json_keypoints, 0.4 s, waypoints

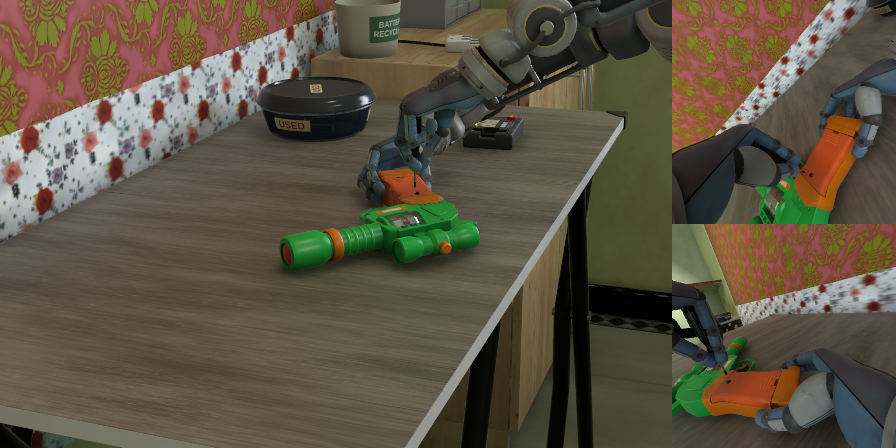R 861 -171 22, -26 85 -45, 96 29 0, 42, tips 13 10 105, 20 65 105, 5 65 106, -9 36 47. L 828 -108 80, 17 -1 -99, -97 -16 -16, 0, tips 12 -38 104, 21 -44 106, 5 -42 105, -8 -36 47. Camera 665 1171 446, 19 -93 -33, -98 -20 -2
{"right": {"points": [891.8, -273.3, 76.4, 830.8, -180.0, 22.1, 890.5, -161.8, 22.2], "thumb": [12.5, 9.9, 104.6], "index": [20.0, 64.6, 105.4], "middle": [5.3, 65.1, 105.5], "ring": [-8.6, 36.5, 46.7]}, "left": {"points": [808.1, -107.5, 198.0, 818.3, -109.8, 78.0, 837.8, -106.6, 81.3], "thumb": [11.9, -37.5, 104.1], "index": [20.6, -43.7, 105.9], "middle": [5.0, -41.6, 105.1], "ring": [-8.2, -36.0, 47.3]}}

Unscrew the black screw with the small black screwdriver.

{"right": {"points": [891.5, -273.3, 76.1, 837.7, -177.7, 21.8, 883.3, -163.9, 21.9], "thumb": [13.0, 26.7, 102.7], "index": [19.1, 56.6, 104.2], "middle": [5.4, 56.9, 103.5], "ring": [-8.5, 35.9, 47.1]}, "left": {"points": [809.7, -100.0, 197.3, 818.1, -105.9, 77.3, 837.3, -110.4, 80.5], "thumb": [13.2, -45.4, 101.7], "index": [18.5, -37.6, 103.9], "middle": [5.0, -37.6, 103.1], "ring": [-8.2, -35.5, 48.0]}}
